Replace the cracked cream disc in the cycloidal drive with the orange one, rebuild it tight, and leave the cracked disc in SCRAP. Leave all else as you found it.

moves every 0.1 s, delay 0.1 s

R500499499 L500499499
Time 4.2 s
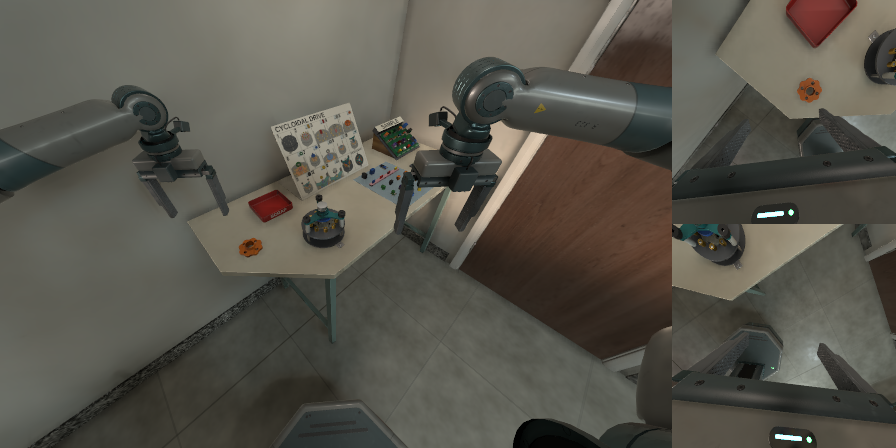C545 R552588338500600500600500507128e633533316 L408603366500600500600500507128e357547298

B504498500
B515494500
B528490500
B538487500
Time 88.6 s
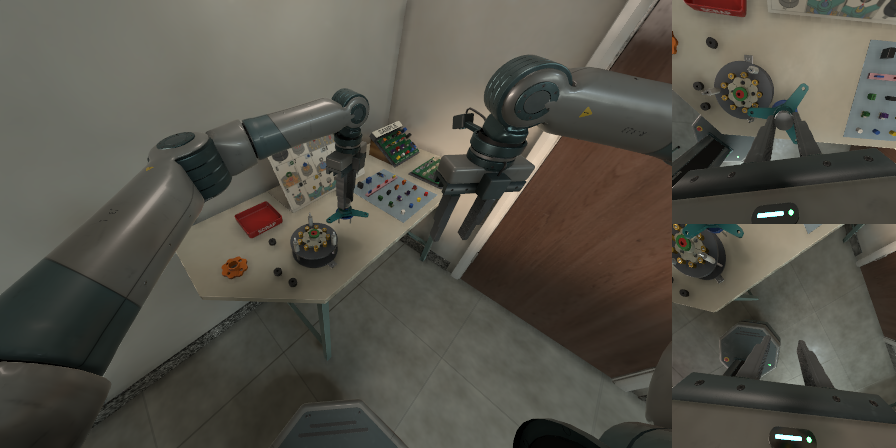C545 R560587331500600500600500507050e640533308 L510610386500600498555501583033e438550338

L532537519
L522537513
L511532506
L504526502e510513497
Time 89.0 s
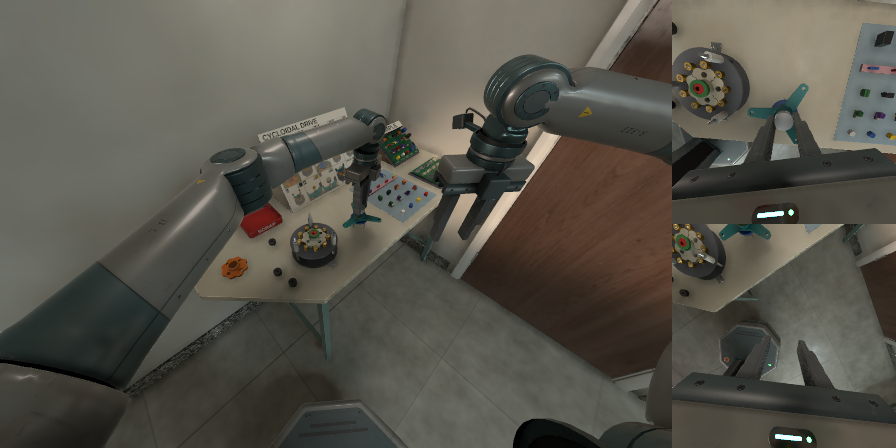C545 R559587331500600500600500507050e639533308 L521623392500600499555501583033e456556337

L500518500
L499510499
hold
L499501498
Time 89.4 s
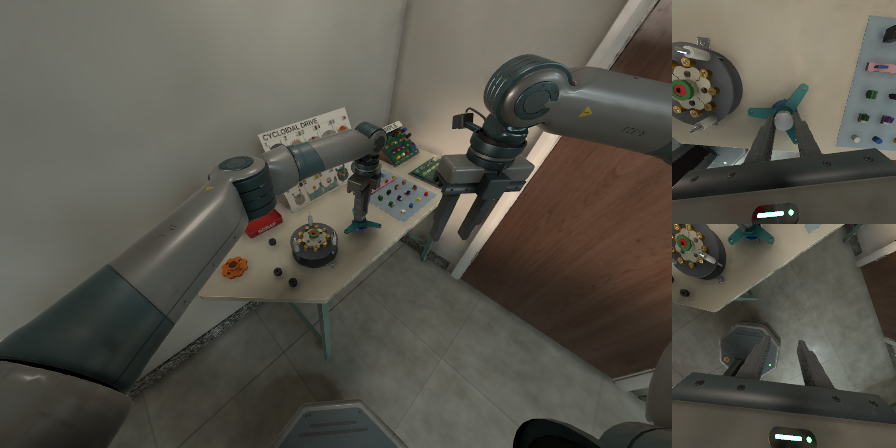C545 R559587331500600500600500507050e639533308 L522629393500600500555500583033e458560336

hold
L499499499
hold
hold
L499499499501500500513
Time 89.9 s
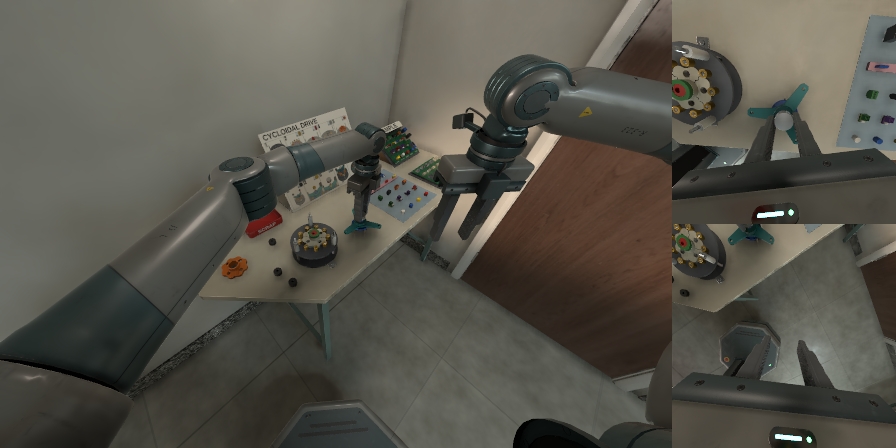C545 R559587331500600500600500507050e639533308 L522630393500600500555500583033e458560336

hold
hold
L499499498
hold
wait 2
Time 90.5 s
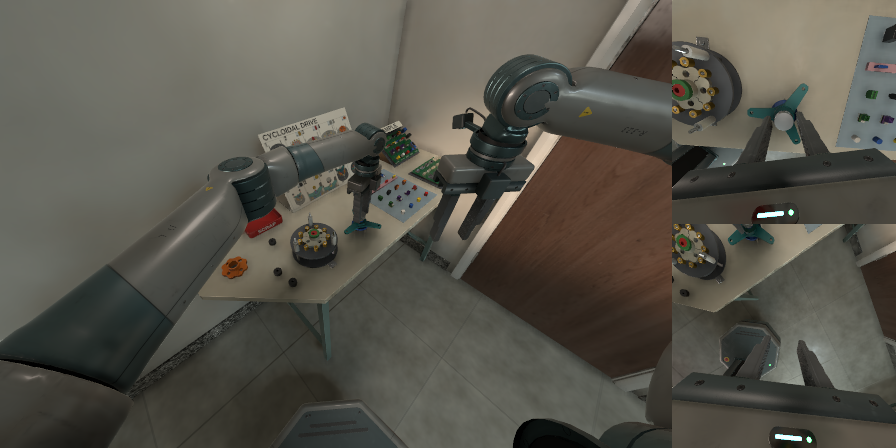C545 R559587331500600500600500507050e639533308 L522630393500600500555500583046e457560336

L499496499
L499492499
L499486499
L498481498
L492476495
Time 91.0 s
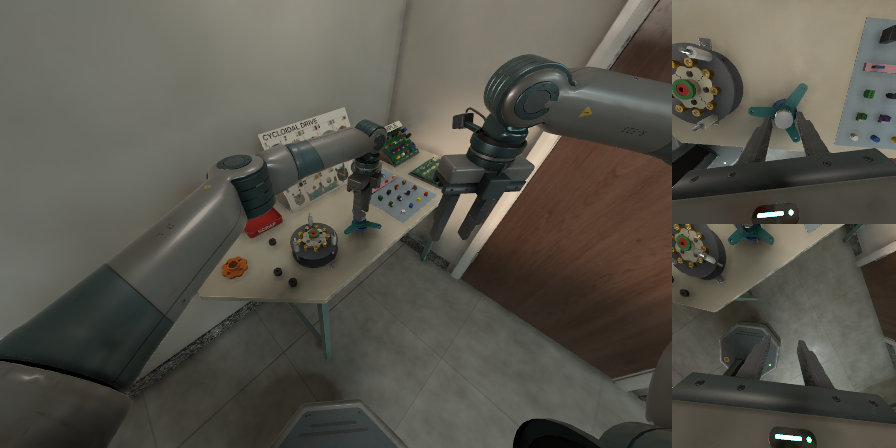C545 R559587331500600500600500507050e639533308 L522627393500600500555500583046e457559336

L484474490
L471475482
L461478476e448491504
L453484472e439493501
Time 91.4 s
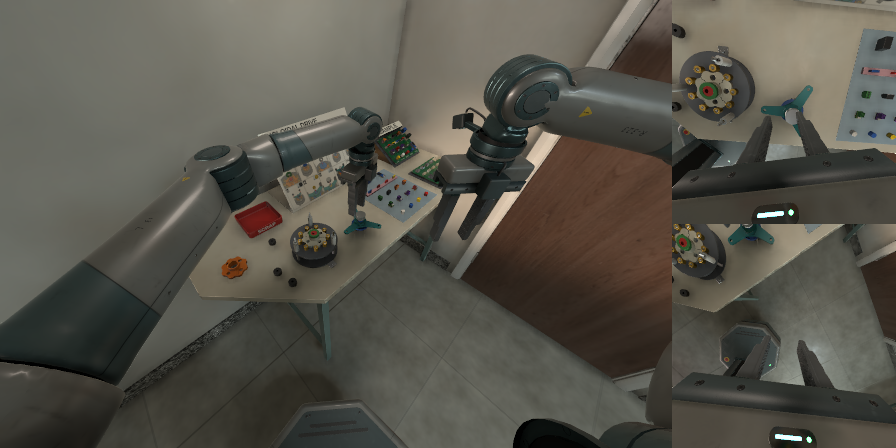C545 R559587331500600500600500507050e639533308 L515619389500600501555499583046e449556338

L450490471
L449496470
L450499470
L453505471
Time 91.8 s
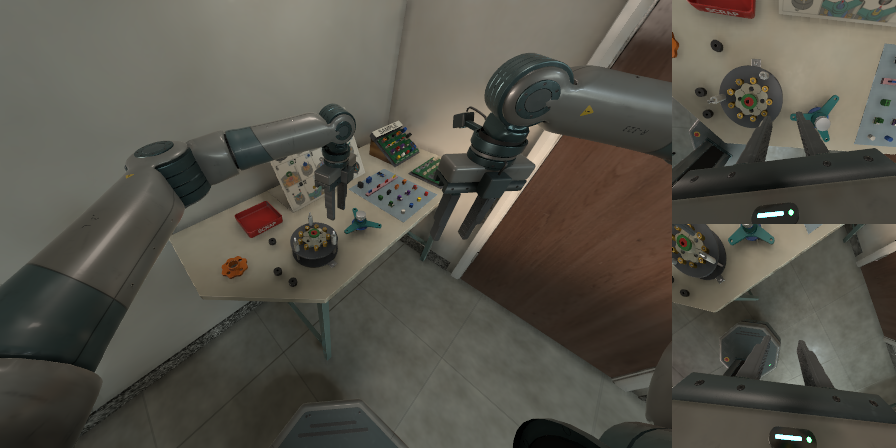C545 R560586331500600500600500507050e640533308 L499615380500600502555499583046e427553337

L458510474498500500500
L468516480
L478518487
L489516493
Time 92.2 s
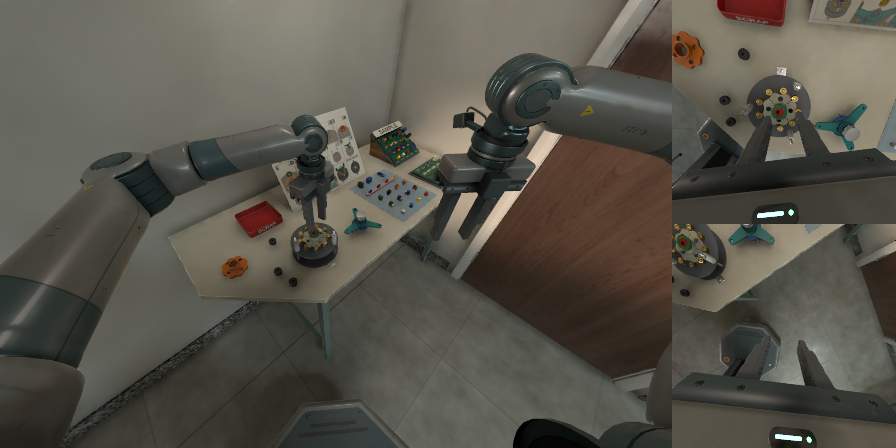C545 R560586331500600500600500507050e640533308 L485619372500600501555499583046e410557334

L495511496
hold
hold
hold
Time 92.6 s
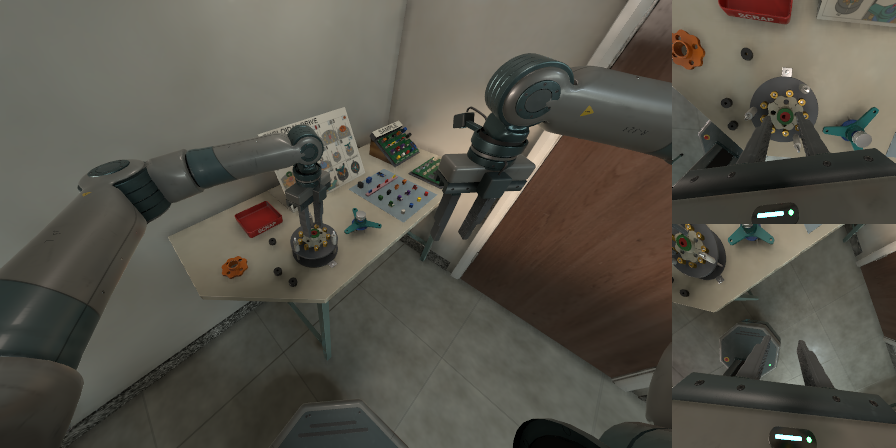C545 R560586331500600500600500507050e640533308 L483623371500600500555500583046e407560333

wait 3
L500504500
L501508501
L501511501
L500510500
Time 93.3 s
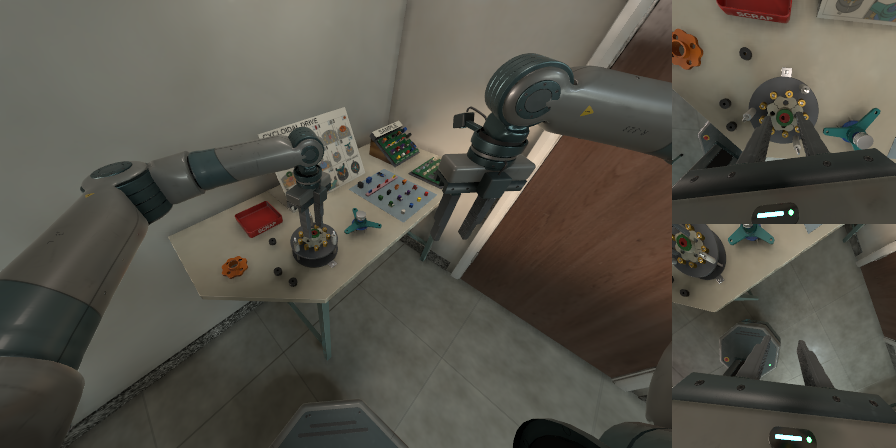C545 R560586331500600500600500507050e640533308 L484624371500600500555500583046e407561333

L499507499
L499504499
hold
hold
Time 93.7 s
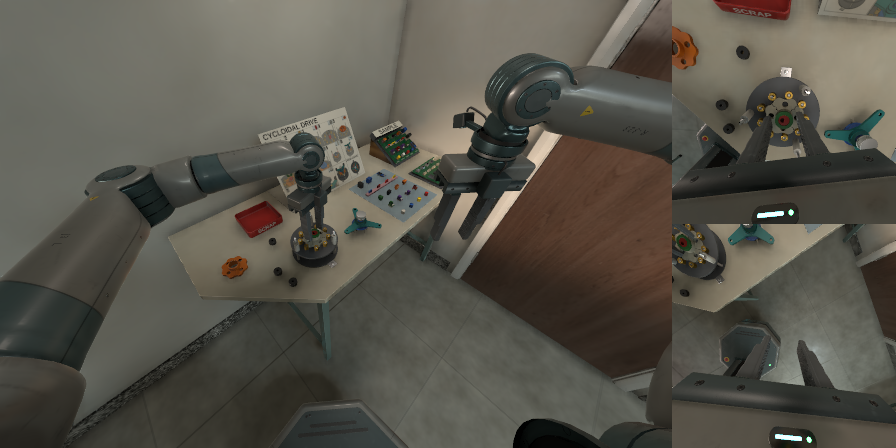C545 R560586331500600500600500507050e640533308 L484627371500600500555500583046e408562333

hold
L499499499500500500460
L499499499500500500460
L499499499500500500460
L499499499501500500490
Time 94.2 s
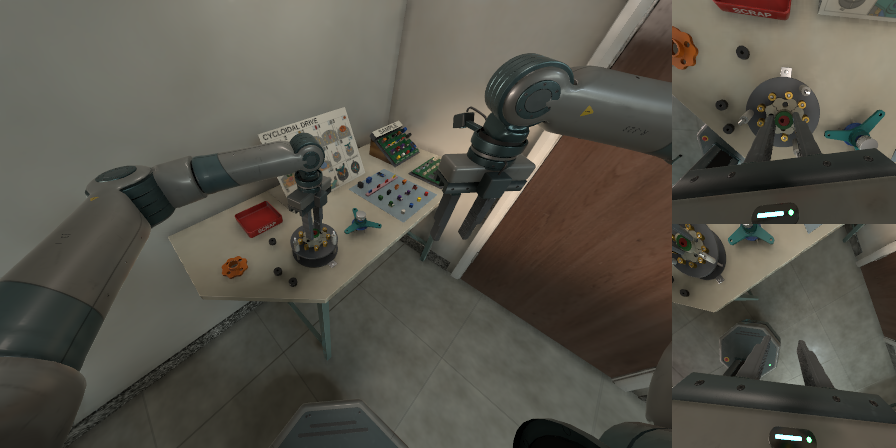C545 R560586331500600500600500507050e640533308 L484627371500600500555500583033e408563333

L499499499501500500490
L499499499500500500490
hold
hold
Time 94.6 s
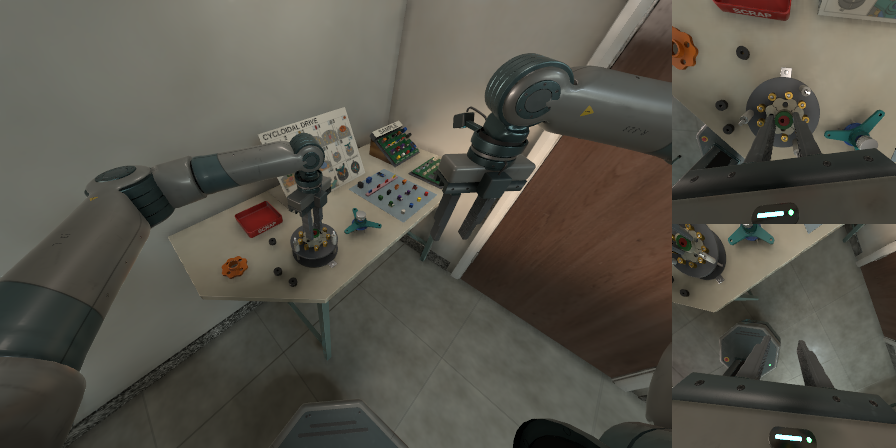C545 R560586331500600500600500507050e640533308 L484627371500600500555500583033e408563333

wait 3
L499497499
L499494499e499493500
L499489499e501491501
L500486499
